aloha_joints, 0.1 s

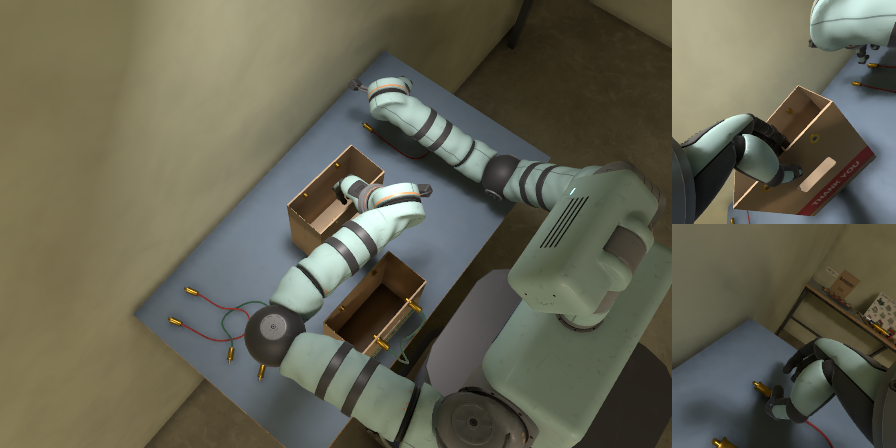R joints 42 16 -1 83 29 -138 147, 577 -346 47, 24 -2 -97, -7 -100 0, 11, tips 14 22 90, 14 56 92, 5 36 63. L joints 93 33 -75 114 82 -109 128, 459 -37 176, 7 -1 -100, -99 14 -7, 18, tips 13 -24 105, 17 -55 106, 3 -55 106. Torso joints 232. Base. Camera 172 406 1310, 23 -31 -92, -80 -60 0
[1.623, 0.570, -1.306, 1.997, 1.438, -1.905, 2.239, 0.23, 0.013, -0.024, 0.105, 0.017, -0.055, 0.106, 0.003, -0.055, 0.106, 0.734, 0.272, -0.012, 1.443, 0.498, -2.406, 2.570, 0.14, 0.014, 0.022, 0.090, 0.014, 0.056, 0.092, 0.005, 0.036, 0.063, 0.232, 0.000, 0.000, 0.000]

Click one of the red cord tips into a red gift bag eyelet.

[1.623, 0.575, -1.306, 2.004, 1.440, -1.906, 2.242, 0.23, 0.013, -0.024, 0.105, 0.017, -0.055, 0.106, 0.003, -0.055, 0.106, 0.736, 0.268, -0.011, 1.445, 0.497, -2.412, 2.571, 0.14, 0.015, 0.023, 0.090, 0.014, 0.056, 0.092, 0.005, 0.036, 0.063, 0.232, 0.000, 0.000, 0.000]
